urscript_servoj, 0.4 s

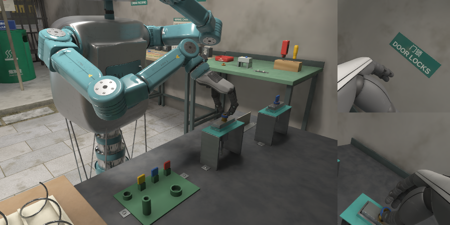R joints 74 13 -64 99 28 -92 81, 569 6 985, 12 24 -96, 98 -17 8, 15, tips 15 32 125, 24 61 126, 7 63 125. L joints 100 16 -55 120 21 -92 145, 504 -39 1358, 56 -83 -7, -83 -55 -8, 96, tips 15 12 123, 21 -106 124, 4 -106 125. Torso joints 281. Camera 824 -695 1269, -52 77 -37, 83 56 -1
servoj([1.2917, 0.2250, -1.1104, 1.7196, 0.4843, -1.6119, 1.4155]) # right
rq_move(216) # right
set_thumb([0.015, 0.032, 0.125]) # right
set_index([0.024, 0.061, 0.126]) # right
set_middle([0.007, 0.063, 0.125]) # right
servoj([1.7529, 0.2732, -0.9668, 2.0991, 0.3636, -1.5979, 2.5346]) # left
rq_move(0) # left
set_thumb([0.015, 0.012, 0.123]) # left
set_index([0.021, -0.106, 0.124]) # left
set_middle([0.004, -0.106, 0.125]) # left
set_torso([0.281])

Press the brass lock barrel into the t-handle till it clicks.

servoj([1.3626, 0.1702, -1.1351, 1.6160, 0.5595, -1.6626, 1.2807]) # right
rq_move(255) # right
set_thumb([0.015, 0.041, 0.124]) # right
set_index([0.024, 0.051, 0.126]) # right
set_middle([0.007, 0.054, 0.125]) # right
